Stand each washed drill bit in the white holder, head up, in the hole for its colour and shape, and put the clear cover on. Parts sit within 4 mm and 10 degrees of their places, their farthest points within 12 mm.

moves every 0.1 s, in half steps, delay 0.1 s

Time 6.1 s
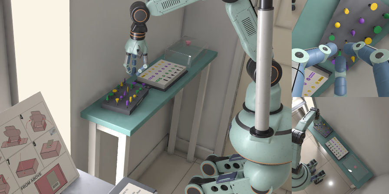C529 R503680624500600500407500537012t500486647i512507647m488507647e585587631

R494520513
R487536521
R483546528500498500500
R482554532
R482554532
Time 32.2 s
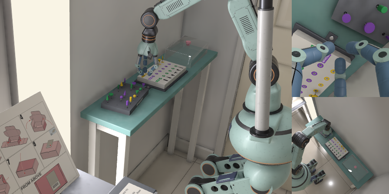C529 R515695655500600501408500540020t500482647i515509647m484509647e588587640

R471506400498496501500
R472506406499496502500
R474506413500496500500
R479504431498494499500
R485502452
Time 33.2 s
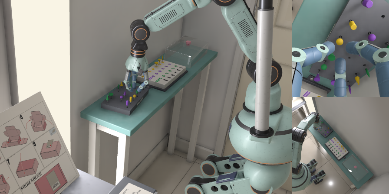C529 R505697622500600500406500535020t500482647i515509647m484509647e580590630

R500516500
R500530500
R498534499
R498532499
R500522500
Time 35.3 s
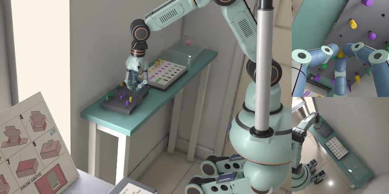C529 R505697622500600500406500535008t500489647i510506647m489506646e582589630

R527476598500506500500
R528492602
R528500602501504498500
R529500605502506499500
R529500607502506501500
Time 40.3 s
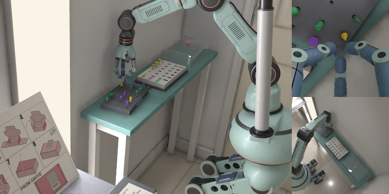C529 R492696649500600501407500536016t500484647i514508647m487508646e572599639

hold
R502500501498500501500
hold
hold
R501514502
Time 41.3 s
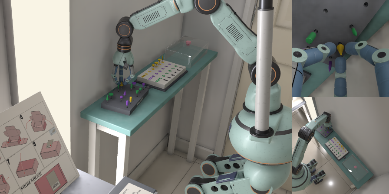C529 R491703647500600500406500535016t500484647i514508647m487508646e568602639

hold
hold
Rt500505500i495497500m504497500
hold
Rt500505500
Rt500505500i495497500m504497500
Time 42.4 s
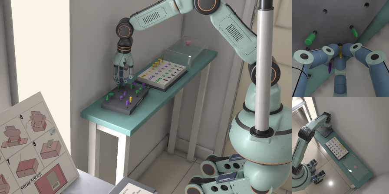C529 R491705647500600500406500535004t500490647i508505647m491505647e568602639

R500482500
R500460500
R501436502500502500500i495497497
R515432519500504500500
R538444549500506500500
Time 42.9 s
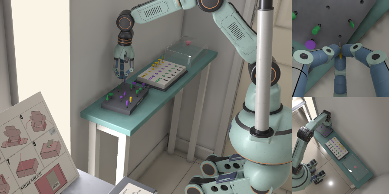C529 R491694647499600500407499536003t500491647i508505646m491505646e571600638

R554464572500506500500
R560484585500506500500
R562498587501506498500
R562502587501506498500
R562502585501506498500
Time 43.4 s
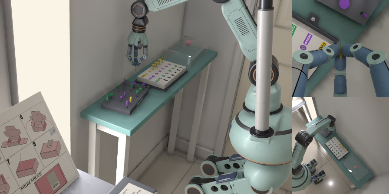C529 R506688668499600500409500541003t500491646i508505646m491505646e582591644

R564500588500506500500
R559510582502506501500
R548524569502506499500
R532534545
R515538519501502498500
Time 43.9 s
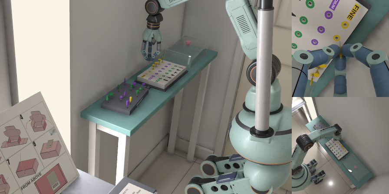C529 R522691690500600500411500546003t500491646i508505646m491505646e589589651

R503528505
hold
hold
hold
hold
R499510502
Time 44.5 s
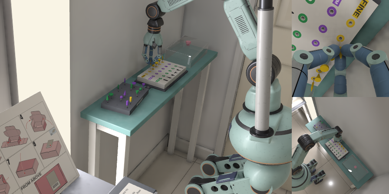C529 R523696691500600500411500546003t500491646i508505646m491505646e588590652

R498522501
R498524501
R500522500
R501520498
R501516498t500503498i496498498m504497497
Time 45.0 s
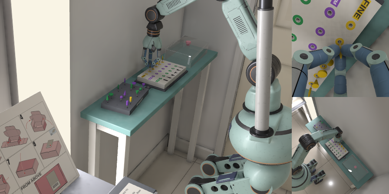C529 R522701691500600500411500546003t500491646i508505646m491505646e586592654

R500510500t500501499i499499499m501499499
Rt500499500i501501500m499501500
Rt500497500i503502500m497502500
Rt500495500i504502500m496502500
Rt500496500m497502500
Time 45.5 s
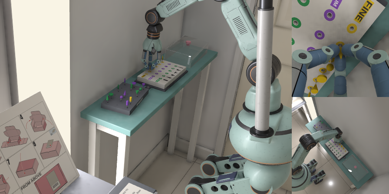C529 R522703691500600500411500546005t500490646i509506646m490505646e585592654

hold
hold
R500496500t500499500
R500486500
R499472498t500499500i501501500m499500500
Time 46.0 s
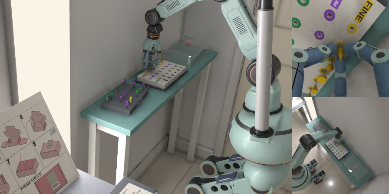C529 R522703691500600500411500546013t500485646i513507646m487508646e585592654

R496456486
R493448469
R485466437500498500500
R477490408500496500500
R473504396500494500500
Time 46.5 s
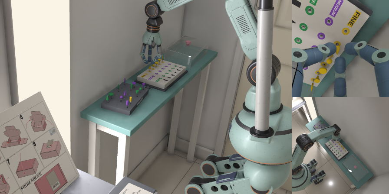C529 R521693683500600501411500546015t500484646i514508646m486508646e589588649

R473506394
R473506396498496499500
R473506396498494499500
R475508396
R475508396498496501500
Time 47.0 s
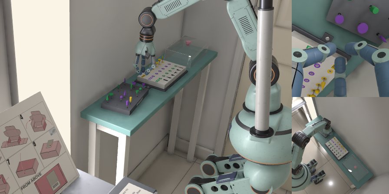C529 R514694657500600501409500542015t500484646i514508646m486508646e587587640

R473508396498494501500
R473508396500494500500
R474506398500496500500
R477506408498496499500
R482504428498494501500
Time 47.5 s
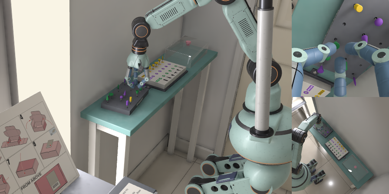C529 R506696626500600501407500538015t500484646i514508646m486508646e581590631

R488504450
R493500473
hold
R500500500500498500500
hold
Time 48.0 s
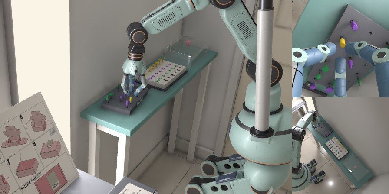C529 R503697613500600501406499535015t500484646i514508646m486508646e578592627

R498504499
R496514501
R496522501
R496526499
R498526499
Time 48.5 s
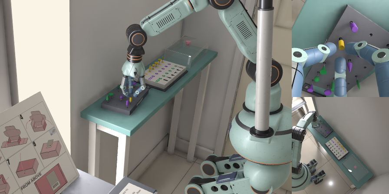C529 R502700614500600501406499534015t500484646i514508646m486508646e577593627

R500520500
R500510500
hold
hold
Rt500505500i496498500m504498500
hold
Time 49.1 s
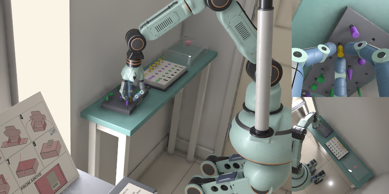C529 R502704613500600501406499534015t500484646i514508646m486508646e575595626

Ri496497500m504498500
Rt500505500i496497500m505498500
Rt500505500i496497500m504498500
Rt500501499i498499498m502499498
Rt500503497i494496496m506496496
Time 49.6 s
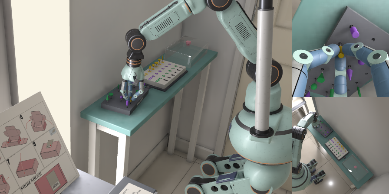C529 R502704613500600501406499534006t500490647i510506647m490506647e575595626

hold
R500498500i494497497m505497497
R502488501i495498497
R502474501
R500454500m505498498
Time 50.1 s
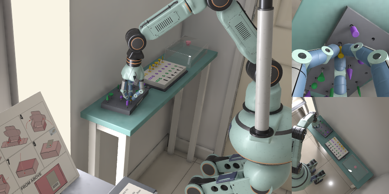C529 R502703613500600501406499534005t500490646i509505646m490505646e575594626

R501438504500502500500
R507436531500504500500
R517448563500504500500
R520470585498504499500
R521490596500504500500
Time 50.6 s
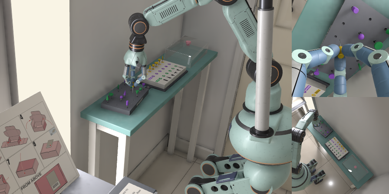C529 R504688621499600501407499536005t500490646i509506646m490505646e583589630

R522500601501506498500
R523500599501506498500
R523500599502504501500
R525500597502504501500
R523500597
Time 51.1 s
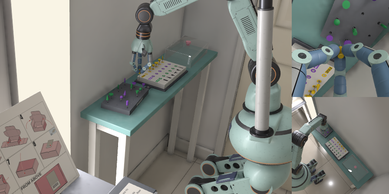C529 R510687648499600500409499541005t500490646i509506646m490505646e588586638

R521500598500504500500
R523502599502506501500
R522504594502506499500
R518518579
R513534560502504501500
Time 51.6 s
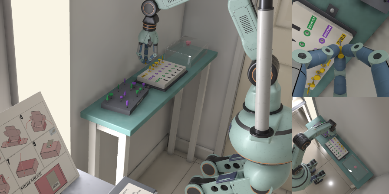C529 R517687675499600500411500545005t500490646i509506646m490505646e590587646

R507536533t500503499i496497498m506498497
R503530511
R500518500
hold
hold
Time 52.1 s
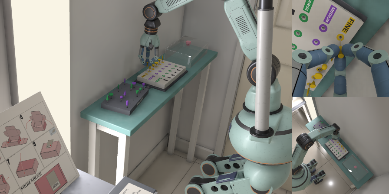C529 R518695683499600500411499546005t500490646i510505646m491505646e587589650

hold
hold
R499510502
R499520504
R499522502
R500522500
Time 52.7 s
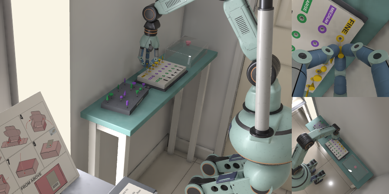C529 R518697683499600501411499546005t500490646i510505646m491505646e586590650

R501520498
R501516498i497498498m504498498
R500510500t500501499i499499499m501499499
Rt500499500i501501500m499501500
Rt500496500i503502500m497502500
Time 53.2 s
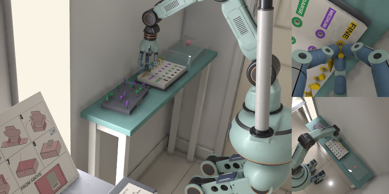C529 R518702683499600501411499546005t500490646i510505646m491505646e585592651

hold
hold
R500498500
R500488500t500499500
R499478498t500501500i499500500m501500500
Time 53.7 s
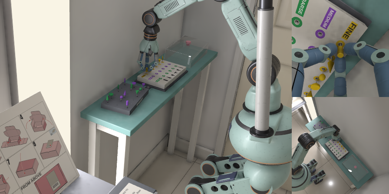C529 R518702683499600501411499546012t500486646i513507646m488507646e585592651

R494464492500498500500t500500501m500500501
R484454483500496500500
R464470460500494500500
R444494437499492498500
R436508429499492498500m500500499
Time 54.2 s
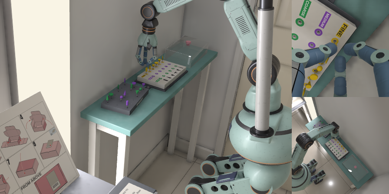C529 R514693679499600501410499544012t500486647i512507646m487507647e586590648

R436512429500494500500
R439512432499494502500
R444512437499492502500
R456510451499492502500
R469506466499494502500
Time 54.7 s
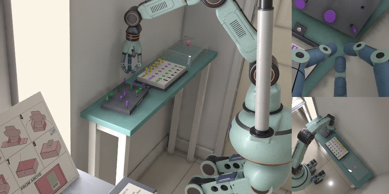C529 R499696661500600501408500538012t500486647i512507646m488507646e575597643

R486502483500496500500
R495500494
R500500500
hold
R502502501
R504514501
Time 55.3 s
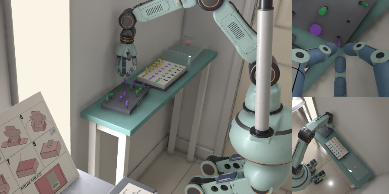C529 R493697655500600501406500534012t500486647i512507646m488507646e572599641

R504526501
R504530501
R502526501
R500518500
R500510500
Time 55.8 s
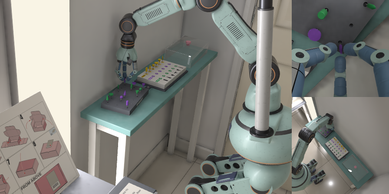C529 R494703655500600501406500534012t500486647i512507646m488507646e571600642

R500504500
R500502500
Rt500506499i497498500m504498500
hold
Rt500506499i497498500
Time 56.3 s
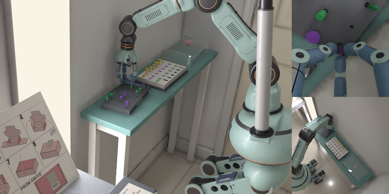C529 R494704655500600501406500534011t500487647i512507646m488507646e570601642

Rt500505500i496498500m504498500
Ri496498500m504498500
Rt500499500i501500500m504498500
Rt500503498i497497498m503498498
Rt500505497i494496496m505497496
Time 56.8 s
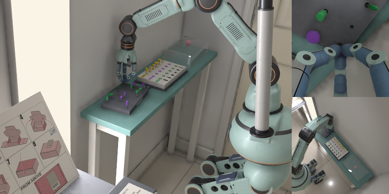C529 R494704655500600501406500534002t500492647i509505647m492505647e570601642

R500498500t500504498i494497497m503498497
R500488500i495498497
R500474500i496498498
R500454500
R505438504500502500500
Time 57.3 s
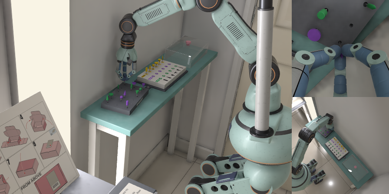C529 R494702655500600501406500534001t500493646i508505646m492504646e571600642

R522438525
R541446550500504500500
R556468565
R564490573498504499500
R565500578500506500500i495497497
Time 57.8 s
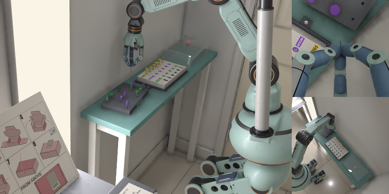C529 R502687664499600501407499537001t500493646i509505646m492504646e581592644

R565500578
R565500576501504498500m504498498
R565500576501504498500t500504498
R565500578501504498500
R565500578500504500500
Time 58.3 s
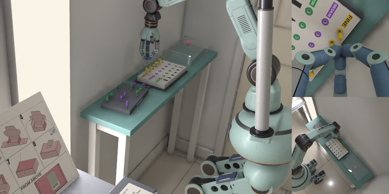C529 R520687686499600500409499540001t500493646i508505646m492504646e590587649

R565500576500504500500
R565500576502504499500
R565502576502504499500
R563504575500504500500
R552518564500504500500
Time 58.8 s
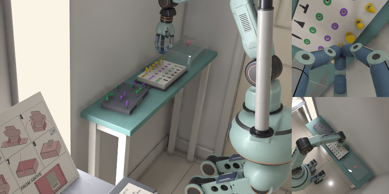C529 R538687707499600500410499544001t500493646i508505646m492504646e597586654

R538534547502504499500
R522538525
R507530506
R500518500
hold
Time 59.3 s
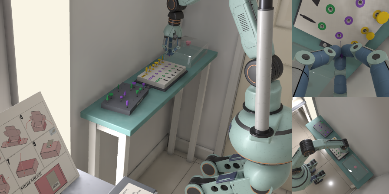C529 R547695718499600500411499546001t500493646i508505646m492504646e597588660

hold
hold
hold
R503504497
R506510495
R503512497
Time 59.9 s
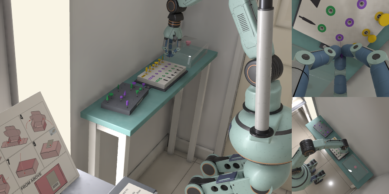C529 R548696717500600501411499546001t500493646i508505646m492504646e597588660

R500514500
R500516500
R500518500
R498518499
R498516499t500503499i496497498m504499498
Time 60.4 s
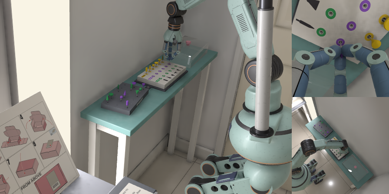C529 R548700717500600501411499546001t500493646i508505646m492504646e596589661

R500510500t500501499i499499499m501500499
Rt500499500i501501500m499500500
Rt500497500i503502500m497501500
Rt500496500i503502500m497502500
hold
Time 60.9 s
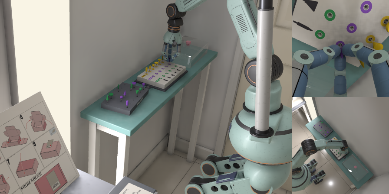C529 R548702717500600501411499546004t500492646i510506646m491505646e595590662

Rt500497500i501500500m499501500
Rt500498500
R500498500m499500500
R500488500
R499474498t500494500i504502500m495503500
R493460488
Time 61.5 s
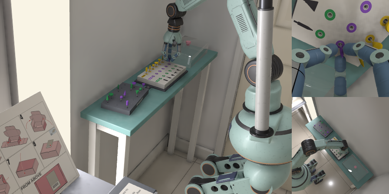C529 R548701717500600501411499546010t500487646i512507646m489506646e595590662

R488454471
R473470442498498499500
R462492418498496499500
R455502405500496500500
R456506403500496500500
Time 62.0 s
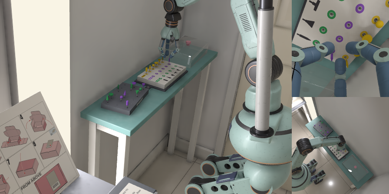C529 R542693705500600500411500545020t500482646i516509646m484509646e597585654

R457508406498494499500
R457506408
R457506406500496500500
R457506406499494502500
R455508405498494501500
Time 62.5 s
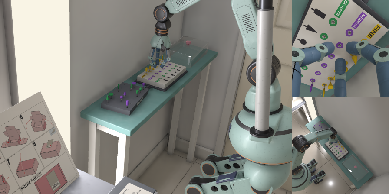C529 R531694681500600501409500542020t500481646i516509646m484509646e595584646

R457508406498496499500
R458506410498496499500
R462506418498494501500
R471506435
R480502456500496500500
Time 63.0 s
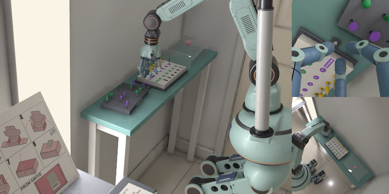C529 R518696653500600501407500536020t500481646i516509646m484509646e590586640

R488500478
R496502493
hold
hold
R500510500
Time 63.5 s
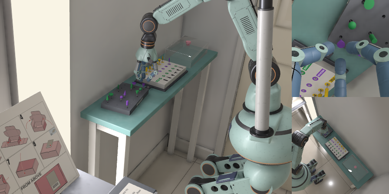C529 R515697647500600501406500535020t500481646i516509646m484509646e588586638

R498522499
R498528499
R500524500
R500518500
R500510500
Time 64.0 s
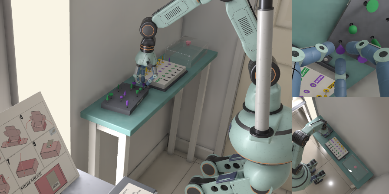C529 R515702647500600501406500535020t500481646i516509646m484509646e585588639

hold
hold
Rt500504500i496498500m503498500
hold
Rt500504500i496498500
Rt500504500i496498500m504498500
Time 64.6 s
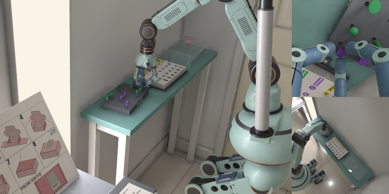C529 R515703647500600501406500535018t500483646i514508646m485509646e584589639

Rt500504500i496498500
Rt500502500i498499500m501499500
Rt500502499i496498498m503498498
Rt500503498i494497496m505497497
R500500500t500505498i493496496m507496497
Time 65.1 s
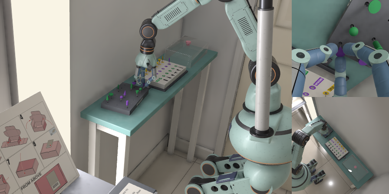C529 R515703647500600501406500535011t500487647i511507647m487507647e585589639

R500488500i495497498m506497498
R500470500t500504498i496497498m505498498
R502446501t500503499
R505430510500502500500
R519436541500504500500
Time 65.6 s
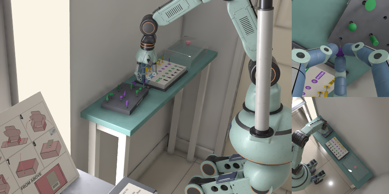C529 R515699647500600501406500535009t500488646i510506647m488507647e588586638

R535456573500506500500
R543478592500506500500
R546494599500504500500
R544500599500504500500
R543500600501506498500t500504498i495497498m505497498
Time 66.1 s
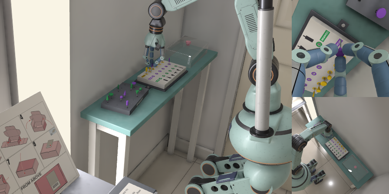C529 R524686667499600500408499539009t500487647i510506647m488507646e597582642

R545500601501506498500m505498498
R546500599502504501500i496497498m504498498
R546500597502504499500i495497497m505498497
R545504595502506499500m506497497
R539518587502506501500t500504498i494497497
